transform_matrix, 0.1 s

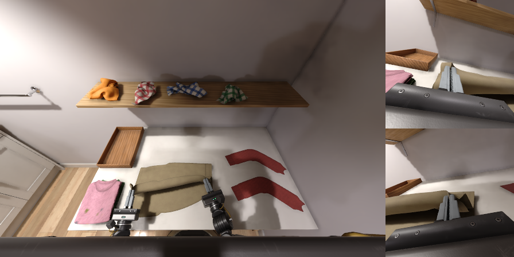R 397 -76 854, 95 31 -6, 31 -95 0, 2. L 330 320 880, 99 -1 12, -1 -100 0, 3. Base. Head 0 48. Camera 129 0 1609, 67 0 -74, 0 -100 0
right matrix: 0.058 0.310 0.949 0.397 0.022 -0.951 0.309 -0.076 0.998 0.003 -0.062 0.854; gripper: 0.002
left matrix: -0.119 -0.006 0.993 0.330 0.005 -1.000 -0.005 0.320 0.993 0.004 0.119 0.880; gripper: 0.003
base: 0.000 0.000 0.000
head: -0.001 0.839

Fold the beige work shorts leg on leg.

right matrix: 0.075 0.310 0.948 0.393 0.022 -0.951 0.309 -0.077 0.997 -0.003 -0.078 0.852; gripper: 0.000
left matrix: -0.093 0.003 0.996 0.326 0.004 -1.000 0.004 0.321 0.996 0.004 0.093 0.875; gripper: 0.000
head: 0.001 0.838
